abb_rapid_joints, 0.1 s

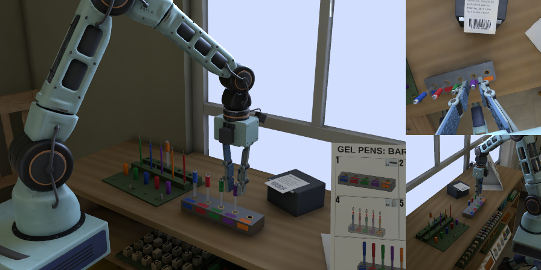R joints 23 23 -8 108 4 49 -29, 429 -227 115, 0 0 -100, -7 -100 0, 23. Torso joints 283. Camera -509 -759 644, 78 52 -34, 56 -83 -1
MoveAbsJ [23.0,22.8,-7.9,108.1,3.8,49.2,-28.5], vmax, fine, tool0;
g_MoveTo 23.4;
Set_torso [283.3];

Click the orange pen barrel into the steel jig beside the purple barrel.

MoveAbsJ [22.1,19.8,-8.0,106.2,3.1,54.1,-27.3], vmax, fine, tool0;
